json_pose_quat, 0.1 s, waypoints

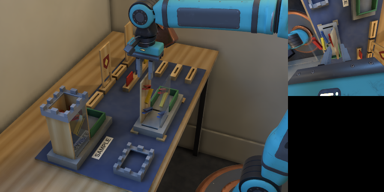R 513 20 220, 0 0 -100, 100 4 0, 28. Camera 120 890 842, 33 -73 -60, -91 -42 0
{"arm": {"position": [0.513, 0.020, 0.220], "rotation": [0.001, -0.691, -0.722, 0.001], "gripper": 0.028}}

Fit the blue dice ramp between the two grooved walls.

{"arm": {"position": [0.543, -0.028, 0.243], "rotation": [-0.002, -0.691, -0.722, -0.001]}}
